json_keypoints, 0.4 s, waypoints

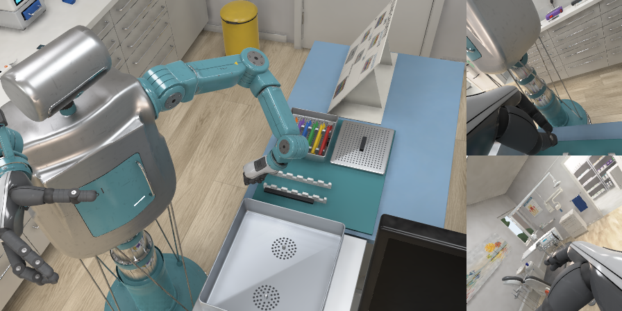R 509 -152 706, 83 55 -10, 54 -84 -11, 96, tips 15 -12 123, 21 106 124, 4 106 125. L 209 398 58, -17 10 -98, 50 86 1, 0, tips 15 -38 125, 16 -56 126, 6 -44 74. Base. Camera 947 -158 1233, -55 36 -75, 63 77 -9
{"right": {"points": [409.7, -217.6, 718.2, 478.2, -103.4, 711.9, 540.6, -200.4, 699.6], "thumb": [15.0, -12.0, 123.1], "index": [21.2, 105.6, 124.3], "middle": [4.0, 106.3, 125.3]}, "left": {"points": [228.6, 385.5, 175.4, 213.9, 406.5, 57.8, 203.8, 389.2, 57.6], "thumb": [15.2, -37.9, 124.6], "index": [16.2, -56.3, 125.9], "middle": [6.1, -43.7, 74.3]}, "base": [0.0, 0.0, 0.000]}

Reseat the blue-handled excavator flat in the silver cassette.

{"right": {"points": [409.9, -217.5, 718.1, 478.3, -103.3, 711.8, 540.7, -200.3, 699.4]}, "left": {"points": [235.7, 394.7, 145.4, 217.6, 407.4, 27.0, 207.7, 390.1, 28.3], "thumb": [15.3, -37.4, 124.9], "index": [16.2, -56.2, 125.9], "middle": [6.5, -43.6, 74.8]}, "base": [-0.2, 0.1, 0.000]}
